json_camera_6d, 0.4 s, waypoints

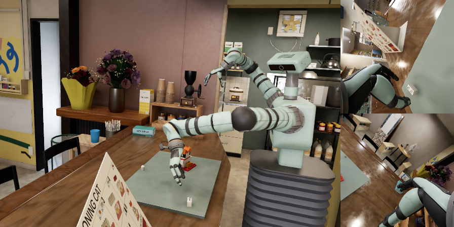R 257 -168 1489, -6 98 19, -95 -12 29, 81, tips 13 -10 103, 18 89 104, 3 90 105. L 43 252 964, 37 93 8, 24 -18 95, 30, tips 12 -10 104, 13 -69 105, 5 -36 62. Base. Camera 526, 6 -98 -19
{"right": {"position": [0.257, -0.168, 1.489], "rotation": [-0.304, 0.162, -0.939, -0.951, -0.116, 0.288], "gripper": 0.081, "thumb": [0.013, -0.010, 0.103], "index": [0.018, 0.089, 0.104], "middle": [0.003, 0.090, 0.105]}, "left": {"position": [0.043, 0.252, 0.964], "rotation": [-0.897, 0.335, 0.290, 0.241, -0.179, 0.954], "gripper": 0.030, "thumb": [0.012, -0.010, 0.104], "index": [0.013, -0.069, 0.105], "middle": [0.005, -0.036, 0.062]}, "base": [0.000, 0.000, 0.000]}

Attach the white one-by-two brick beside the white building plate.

{"right": {"position": [0.257, -0.167, 1.489], "rotation": [-0.304, 0.161, -0.939, -0.951, -0.116, 0.288], "gripper": 0.081, "thumb": [0.013, -0.010, 0.103], "index": [0.018, 0.089, 0.104], "middle": [0.003, 0.090, 0.105]}, "left": {"position": [0.053, 0.288, 0.943], "rotation": [-0.906, 0.389, 0.169, 0.103, -0.185, 0.977], "gripper": 0.030, "thumb": [0.012, -0.010, 0.104], "index": [0.013, -0.069, 0.105], "middle": [0.005, -0.036, 0.061]}, "base": [0.000, 0.000, 0.000]}
